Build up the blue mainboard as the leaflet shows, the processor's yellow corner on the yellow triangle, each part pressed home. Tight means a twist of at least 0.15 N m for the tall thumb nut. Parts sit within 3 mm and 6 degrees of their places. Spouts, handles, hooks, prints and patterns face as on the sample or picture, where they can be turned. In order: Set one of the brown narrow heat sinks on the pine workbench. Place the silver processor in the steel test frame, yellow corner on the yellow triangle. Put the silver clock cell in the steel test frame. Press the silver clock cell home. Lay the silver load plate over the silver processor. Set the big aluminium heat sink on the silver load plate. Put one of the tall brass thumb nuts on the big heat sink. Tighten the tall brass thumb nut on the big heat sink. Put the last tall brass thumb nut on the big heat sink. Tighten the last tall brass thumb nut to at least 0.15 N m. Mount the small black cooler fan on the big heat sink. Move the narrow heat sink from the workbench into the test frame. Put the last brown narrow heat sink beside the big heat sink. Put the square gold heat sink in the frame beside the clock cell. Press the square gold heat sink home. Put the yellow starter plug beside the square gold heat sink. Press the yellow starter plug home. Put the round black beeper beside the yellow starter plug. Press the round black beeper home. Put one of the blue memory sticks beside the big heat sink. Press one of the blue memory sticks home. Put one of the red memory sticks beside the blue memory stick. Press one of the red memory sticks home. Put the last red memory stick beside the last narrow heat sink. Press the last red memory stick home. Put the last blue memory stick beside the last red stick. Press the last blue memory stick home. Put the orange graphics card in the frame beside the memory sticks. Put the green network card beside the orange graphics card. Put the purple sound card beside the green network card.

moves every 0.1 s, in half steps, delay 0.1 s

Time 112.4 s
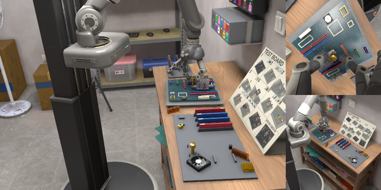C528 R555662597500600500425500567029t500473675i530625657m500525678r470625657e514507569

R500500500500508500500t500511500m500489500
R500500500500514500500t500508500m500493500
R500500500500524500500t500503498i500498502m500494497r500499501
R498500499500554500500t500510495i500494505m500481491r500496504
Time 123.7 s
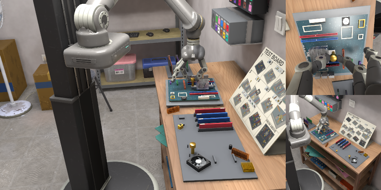C528 R555662597500600500402500520016t500479675i530598676m500518678r470595676e492529638

R498494499501488498500t500498500m500501500
R498492499501480498500t500497500m500502500
R500494500500446500500t500497499m500503499
R500498500500410500500t500497500m500503500e511468469
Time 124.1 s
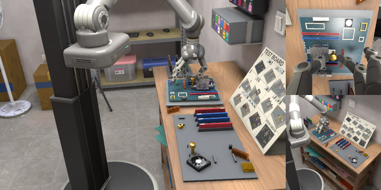C528 R555661597500600500400500496022t500476675i530598676m500521678r470595676e492525635

R500500500500394500500
R500500500500392500500i500509495m500503500r500510495
R500498500500392500500i500516491r500516491
R500498500500394500500t500499500i500520487r500517490
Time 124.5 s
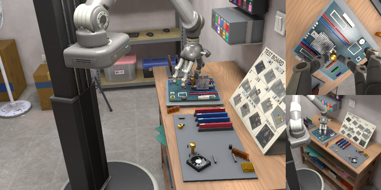C528 R555661597500600500428500431027t500474675i530602673m500524678r470600673e495519628

R500500500500394500500t500498500i500517488r500515490
R500500500500392500500i500510492r500512492
R498498499500392500500i500509492r500509493
R498498499500394500500i500505496r500507494
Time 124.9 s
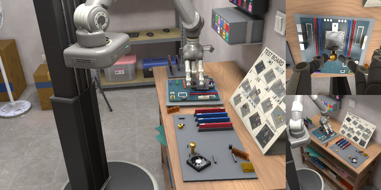C528 R555661597500600500504500400030t500472675i530620661m500525678r470619662e499512616

R500500500500394500500i500504496
R500500500500394500500
R501500498500394500500i500502498
R499500497500394500500
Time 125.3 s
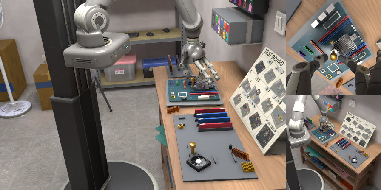C528 R555661597501600500583499444030t500472675i530624657m500525678r470624657e504507602

R500498500499394502500r500501500e514492462
R498500499499394502500
R500500500500394500500
R500500500500394500500
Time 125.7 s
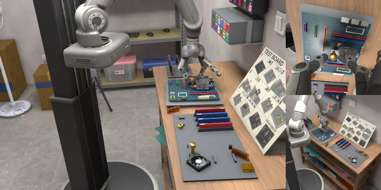C528 R555661597500600500599500514030t500472675i530625657m500525678r470625656e506505595

R498498499500394500500
R500500500500394500500e511498462
R500500500500394500500
R500500500499394502500
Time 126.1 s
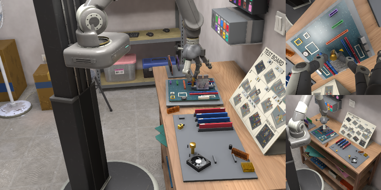C528 R555661597501600500547500588030t500472675i530625657m500525678r470625657e509504584

R501500498499394502500
R500500500500394500500
R498500499500394500500
R498500499500398500500e509504466
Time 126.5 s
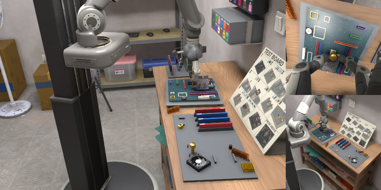C528 R555661597501600500476500597030t500472675i530625657m500525678r470625657e511505577

R500504500500422500500
R500506500500448500500
R500504500500474500500
R500502500
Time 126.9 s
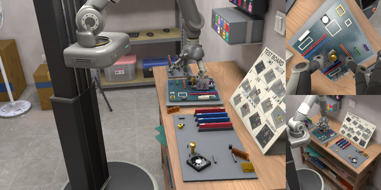C528 R555661597500600500429500571030t500472675i530625657m500525678r470625657e513506571

hold
hold
R500500500500504500500t500503500m500496500
R500500500500506500500t500511500m500489500
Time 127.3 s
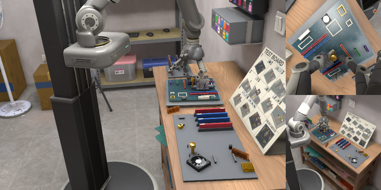C528 R555662597500600500429500570030t500472675i530625657m500525678r470625657e514506571

R500500500500512500500m500489500
R500500500500524500500t500501500m500499500
R500500500500554500500t500505497i500496503m500488494r500498502
R500500500500584500500t500514494i500493506m500475488r500494505
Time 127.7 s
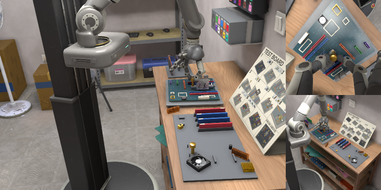C528 R555662597500600500441500581020t500477676i530625657m500520679r470625657e513506572

R500500500500598500500t500520491i500493506m500467484r500492507
R500498500500600500500i500492506m500469484r500492506
R499498497500600500500t500521491i500492506m500468484r500492506e488496539
R499498497500600500500i500492506r500492506
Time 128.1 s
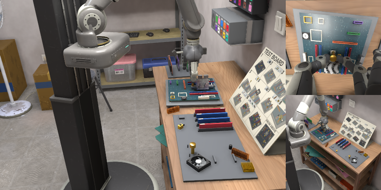C528 R555662597500600500513500599016t500479675i530616664m500518677r470616664e512506579

R498496499500600500500i500492505r500492505
R498496499500598500500i500492505r500492505
R498498499500598500500i500492505r500493504
R498498499500600500500i500492505r500492504
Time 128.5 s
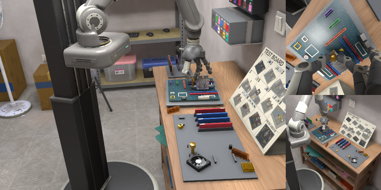C528 R555662597500600500579500562016t500479675i530606671m500518677r470607670e510506587

R498496499500600500500i500492504r500493504
R498496499500600500500i500495502r500493503e484504546
R498498499500600500500i500497501r500494503
R498498499500598500500i500497501
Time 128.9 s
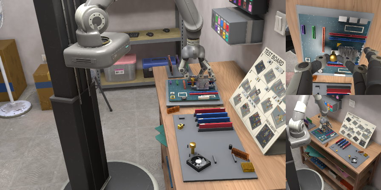C528 R555662597500600500599500488016t500479675i530598675m500518677r470598675e507506596

R498496499500598500500
R498496499500598500500
R497498501500600500500
R497498501500598500500
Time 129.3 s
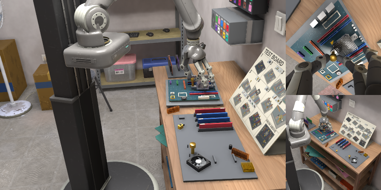C528 R555662597500600500554500416016t500479675i530595676m500518677r470595676e503509608

R498496499500598500500
R499496502500598500500
R499496502500600500500e480524553
R500496500500600500500
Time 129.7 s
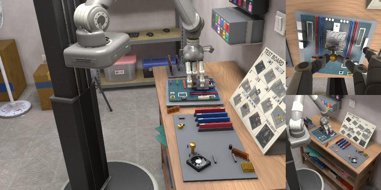C528 R555662597500600500480500402016t500479675i530595676m500518677r470595676e500514619

R500496500500598500500
R500496500500598500500
R500496500500600500500
R500498500500600500500
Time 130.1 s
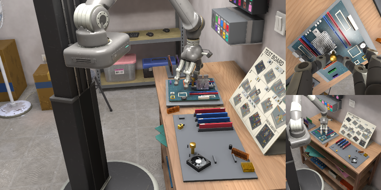C528 R555662597500600500417500444016t500479675i530595676m500518677r470595676e496521629

R500496500501600498500
R500496500501596498500
R500496500500572500500
R500496500500546500500
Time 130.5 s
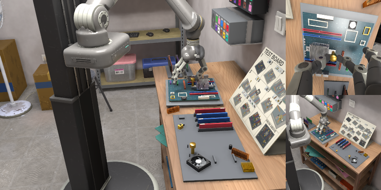C528 R555662597500600500400500504016t500479675i530595676m500518677r470595676e493526635

R500496500500522500500e492512514
R500496500500506500500
hold
hold
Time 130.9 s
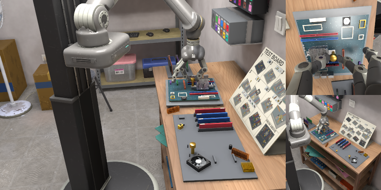C528 R555662597500600500402500519016t500479675i530595676m500518677r470595676e492529638

hold
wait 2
Rt500511496m500483493
Rt500499500m500499500
Rt500498500m500501500
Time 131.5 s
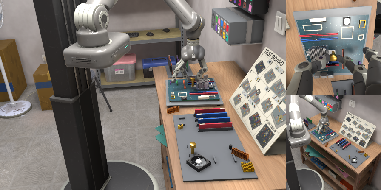C528 R555662597500600500402500518016t500479675i530595676m500518677r470595676e492529638

Rt500497500m500502500
Rt500497500m500503500
hold
Rt500499500
Rt500499500i500513493m500502500r500513493
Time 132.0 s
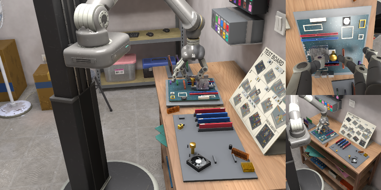C528 R555662597500600500402500519025t500475675i530595676m500523678r470595676e492529638

Rt500498500i500517491m500502500r500519489
Ri500517490m500502500r500523485
R500498500500496500500i500516489r500516489
R500494500500486500500i500513490m500501500r500511491
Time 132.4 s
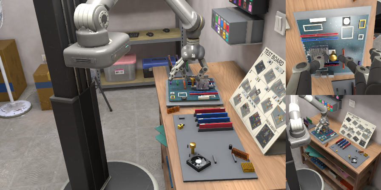C528 R555662597500600500402500518028t500473675i530612667m500525678r470615664e491529638

R500494500500464500500i500510492r500506495
R498496499500434500500r500504497
R499498497500416500500i500503498
R501500498500412500500r500501499
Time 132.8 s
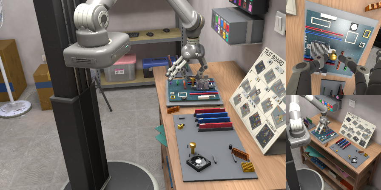C528 R555661597500600500402500481029t500473675i530623658m500525678r470624657e492525635

R500502500498422499500
R500504500498440499500
R500504500500462500500
R500502500
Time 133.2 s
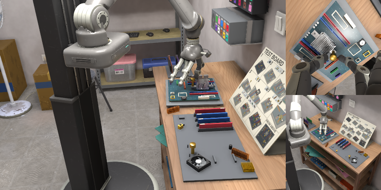C528 R555661597501600499426500433030t500473675i530625657m500525678r470624657e496519628

R500500500500498500500
Rt500499501
R500500500
Rt500507501m500491500
Rt500508500
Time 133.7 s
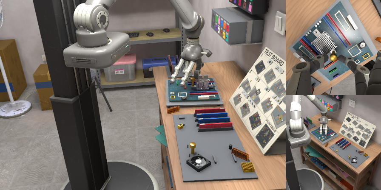C528 R555661597501600500428500430029t500473676i530625657m500525678r470624657e496518627

Rt500508498i500498502m500488496r500498502
Rt500516493i500495504m500475488r500493506
Rt500525488i500493506m500461478
Rt500527486i500493506m500459476r500492506
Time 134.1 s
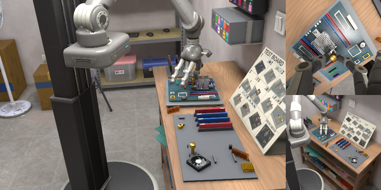C528 R555662597500600500428500431018t500478676i530623659m500519678r470623659e496519627

R500498500500506500500t500528487i500492506m500458476r500492506
R500498500500518500500i500492506r500492506
R498498499500540500500i500492506r500492505
R498498499501568498500i500492505r500492505
